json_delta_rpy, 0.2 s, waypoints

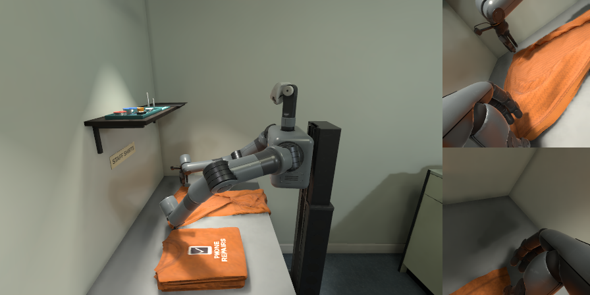R 692 -296 48, -2 7 -100, 41 -91 -7, 31, tips 17 23 124, 26 71 124, 6 71 125, -15 71 121. L 609 121 41, 5 -13 -99, -40 91 -14, 32, tips 17 -23 124, 26 -71 125, 6 -71 125, -15 -71 121. Base. Camera 240 998 722, 12 -95 -29, -99 -13 -2

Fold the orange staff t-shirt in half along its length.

{"right": {"position": {"x": -0.2, "y": -0.9, "z": -5.2}, "rotation": {"roll": -0.1, "pitch": -0.2, "yaw": 0.1}, "thumb": {"thumb_x": -0.5, "thumb_y": 0.7, "thumb_z": 0.0}, "index": {"index_x": -0.1, "index_y": -0.1, "index_z": 0.0}, "middle": {"middle_x": 0.0, "middle_y": 0.1, "middle_z": 0.0}, "ring": {"ring_x": -0.2, "ring_y": -0.9, "ring_z": -0.1}}, "left": {"position": {"x": 0.2, "y": 0.0, "z": -4.2}, "thumb": {"thumb_x": 0.1, "thumb_y": 0.2, "thumb_z": 0.0}, "index": {"index_x": -0.1, "index_y": -0.1, "index_z": 0.0}, "ring": {"ring_x": 0.1, "ring_y": -0.1, "ring_z": 0.0}}, "base": {"forward": 0.8, "left": 0.0, "turn_left": 0.0}}
